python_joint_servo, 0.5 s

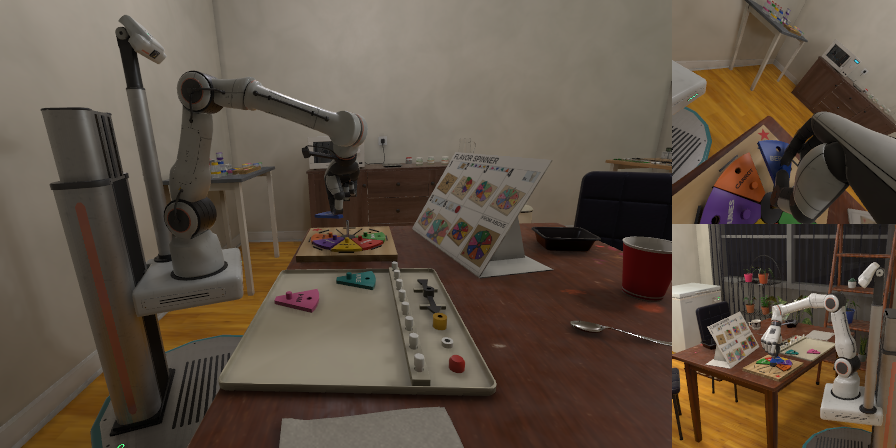R joints 26 9 102 4 100 -148, 497 -84 93, -1 -1 -100, 14 99 -1, 1, tips 24 48 155, 26 77 156, 10 64 89, -15 61 79, -31 60 72. Torso joints 286. Base. Camera 214 -1045 336, 27 93 -26, 96 -29 -4
arm.servo_j([0.458, 0.160, 1.785, 0.063, 1.749, -2.576])
arm.gripper.move(0.001)
arm.move_thumb(0.024, 0.048, 0.155)
arm.move_index(0.026, 0.077, 0.156)
arm.move_middle(0.010, 0.064, 0.089)
arm.move_ring(-0.015, 0.061, 0.079)
arm.move_little(-0.031, 0.060, 0.072)
torso.move(0.286)
base.move(0.000, 0.000, 0.000)

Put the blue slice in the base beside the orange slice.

arm.servo_j([0.429, 0.216, 1.826, 0.107, 1.677, -2.625])
arm.gripper.move(0.000)
arm.move_thumb(0.026, 0.057, 0.151)
arm.move_index(0.028, 0.070, 0.153)
arm.move_ring(-0.015, 0.062, 0.079)
arm.move_little(-0.030, 0.059, 0.073)
